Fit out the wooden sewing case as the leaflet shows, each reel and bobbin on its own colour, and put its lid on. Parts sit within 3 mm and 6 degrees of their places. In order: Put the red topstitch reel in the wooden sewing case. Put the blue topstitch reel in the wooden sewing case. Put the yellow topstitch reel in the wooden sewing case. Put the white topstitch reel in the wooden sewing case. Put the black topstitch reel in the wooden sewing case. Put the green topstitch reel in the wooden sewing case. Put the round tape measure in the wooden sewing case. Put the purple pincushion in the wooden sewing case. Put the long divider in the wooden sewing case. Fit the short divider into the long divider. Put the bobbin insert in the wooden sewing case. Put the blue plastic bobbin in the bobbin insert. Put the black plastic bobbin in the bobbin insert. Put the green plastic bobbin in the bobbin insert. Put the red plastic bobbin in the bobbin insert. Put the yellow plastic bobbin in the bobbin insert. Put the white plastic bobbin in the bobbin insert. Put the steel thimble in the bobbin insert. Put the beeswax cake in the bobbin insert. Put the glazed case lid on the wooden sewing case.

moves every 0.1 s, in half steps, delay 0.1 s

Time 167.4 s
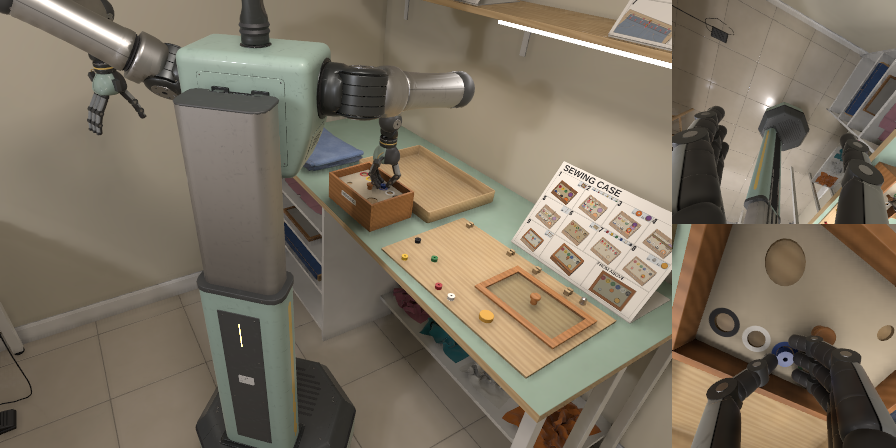C534 R547704619499600501408499539017t500484645i523514646m500518647r477515646e582601561 L341638585501600500566500576126t500576645i523426647m500426647r477426647e332539515

R502508501501500498500t500502499m500496499
Rt500501500i500501500m500499500
R501506498t500499500m500501500
Rr500501500
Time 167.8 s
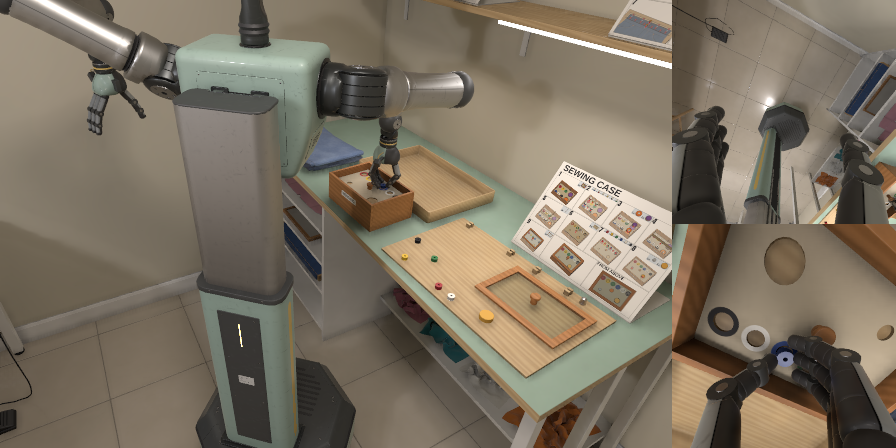C534 R547704619499600501408499539018t500484645i523513645m500518647r477515646e582601561 L341638585501600500566500576126t500576645i523426647m500426647r477426647e332539515

R499506497t500499500i500503501m500501500r500502500
Rt500498500i500504501m500501500
Rt500497500i500507501m500503500r500504500
R501506498i500508501r500502500
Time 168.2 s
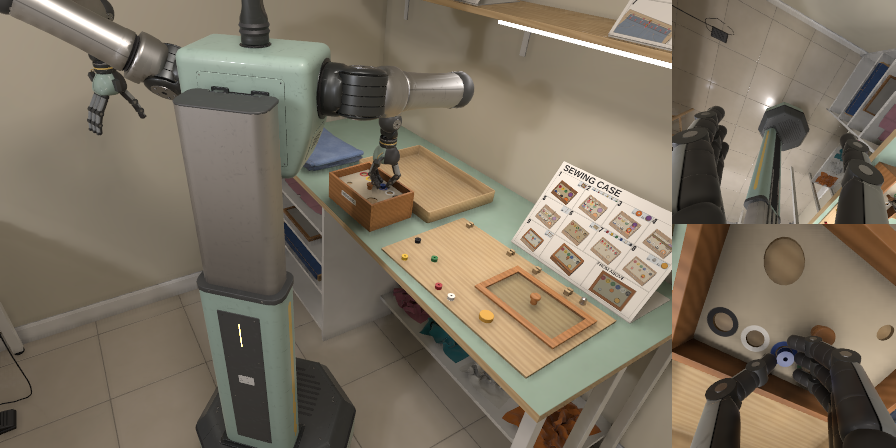C534 R547704619499600501408499539020t500482645i523513645m500520647r477516646e582601561 L341638585501600500566500576126t500576645i523426647m500426647r477426647e332539515

Ri500509502m500501500
Ri500509502m500499500
Ri500510503
hold
Ri500511503
hold
Ri500511503
R496502499i500512503
R496486499
